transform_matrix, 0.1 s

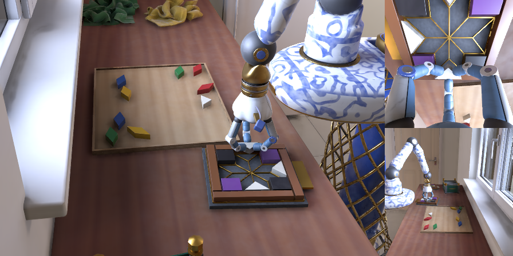R 333 203 43, 0 1 -100, 80 -60 -1, 20, tips 0 -19 132, 15 8 133, -15 8 133. Base. Camera 640 1050 667, -17 -82 -54, -98 18 3
matrix: 0.604 0.797 -0.003 0.333 0.797 -0.604 0.012 0.203 0.008 -0.010 -1.000 0.043; gripper: 0.020; thumb: 0.000 -0.019 0.132; index: 0.015 0.008 0.133; middle: -0.015 0.008 0.133
base: 0.000 0.000 0.000

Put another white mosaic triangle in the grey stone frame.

matrix: 0.600 0.800 -0.003 0.333 0.800 -0.600 0.012 0.202 0.008 -0.010 -1.000 0.042; gripper: 0.005; thumb: 0.000 -0.017 0.131; index: 0.010 0.006 0.130; middle: -0.012 0.007 0.131
